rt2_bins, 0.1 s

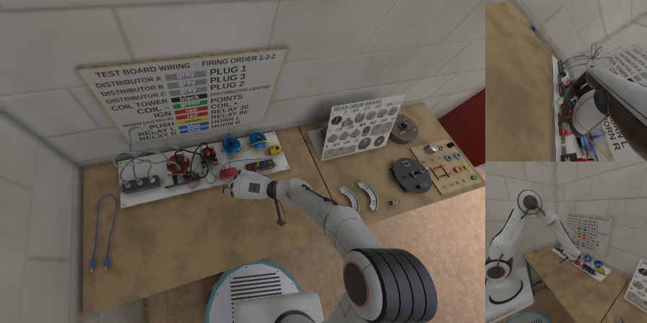R 590 152 102, 38 25 -89, 10 95 30, 0, tips 24 52 155, 28 77 158, 9 65 89, -14 62 79, -31 60 72. Base. Camera 300 244 989, 42 -14 -89, -9 -99 11

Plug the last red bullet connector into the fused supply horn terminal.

0 123 129 124 126 142 122 255 128 128 128 128 128 128 128 128 128 128 128 128 128 128 128 128 128 128
